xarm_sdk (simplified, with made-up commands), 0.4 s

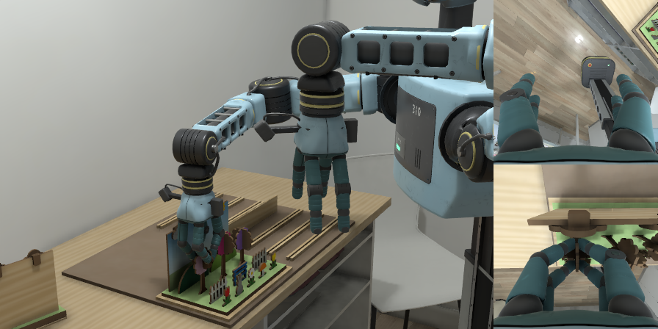R 514 -51 107, -2 -1 -100, -61 -79 3, 0, tips 19 -5 131, 19 8 131, -19 8 131, -19 -6 130. L 363 306 335, 0 0 -100, 0 -100 0, 112, tips 19 66 131, 19 -66 131, -19 -66 131, -19 66 131. Base. Camera 569 1188 676, -11 -95 -30, -99 12 -1
right.set_servo_cartesian([514.3, -51.2, 107.0, 178.5, 0.6, -37.7])
right.set_gripper_position(0)
right.move_thumb(18.8, -5.2, 130.6)
right.move_index(18.6, 7.9, 130.8)
right.move_middle(-18.6, 7.7, 130.6)
right.move_ring(-18.6, -5.5, 130.2)
left.set_servo_cartesian([362.9, 306.2, 334.7, 179.9, 0.1, 0.0])
left.set_gripper_position(850)
left.move_thumb(18.6, 66.1, 131.0)
left.move_index(18.6, -66.1, 131.0)
left.move_middle(-18.6, -66.1, 131.0)
left.move_ring(-18.6, 66.1, 131.0)
base.move(0.0, 0.0, 0.0)

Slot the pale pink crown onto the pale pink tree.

right.set_servo_cartesian([513.8, -51.0, 95.2, 178.1, -0.1, -37.7])
right.move_thumb(18.8, 20.8, 113.6)
right.move_index(18.6, -30.1, 101.9)
right.move_middle(-18.6, -28.9, 102.2)
right.move_ring(-18.6, 27.9, 103.6)
left.set_servo_cartesian([363.3, 306.2, 334.6, 179.9, 0.1, 0.0])
base.move(0.0, 0.1, 0.0)
